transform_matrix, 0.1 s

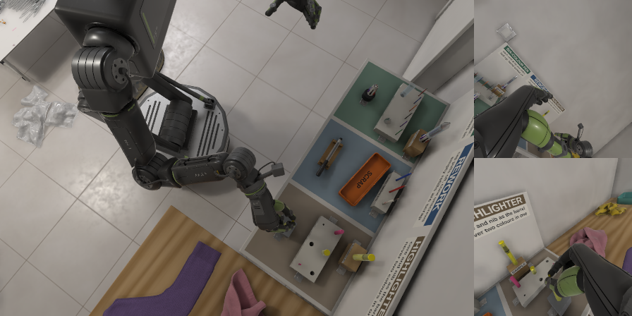R 546 -434 160, 72 5 -69, 9 -100 2, 0, tips 16 39 124, 16 55 125, 6 45 66, -10 42 58, -22 41 53. L 438 69 325, -11 -99 13, -98 9 -18, 96, tips 15 12 123, 21 -106 124, 4 -106 125, -13 -107 122, -28 -104 102. Base. Camera 421 -550 1061, -6 27 -96, 98 20 0
right matrix: 0.684 0.089 0.724 0.546 0.073 -0.996 0.053 -0.434 0.726 0.016 -0.688 0.160; gripper: 0.000; thumb: 0.016 0.039 0.124; index: 0.016 0.055 0.125; middle: 0.006 0.045 0.066; ring: -0.010 0.042 0.058; little: -0.022 0.041 0.053
left matrix: -0.166 -0.980 -0.110 0.438 0.147 0.085 -0.985 0.069 0.975 -0.180 0.130 0.325; gripper: 0.096; thumb: 0.015 0.012 0.123; index: 0.021 -0.106 0.124; middle: 0.004 -0.106 0.125; ring: -0.013 -0.107 0.122; little: -0.028 -0.104 0.102
base: 0.000 0.000 0.000

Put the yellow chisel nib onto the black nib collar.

right matrix: 0.685 0.088 0.723 0.546 0.070 -0.996 0.056 -0.435 0.725 0.012 -0.688 0.160; thumb: 0.016 0.043 0.123; index: 0.017 0.049 0.123; ring: -0.010 0.043 0.057; little: -0.021 0.040 0.052
left matrix: -0.167 -0.980 -0.110 0.438 0.148 0.085 -0.985 0.069 0.975 -0.181 0.130 0.325
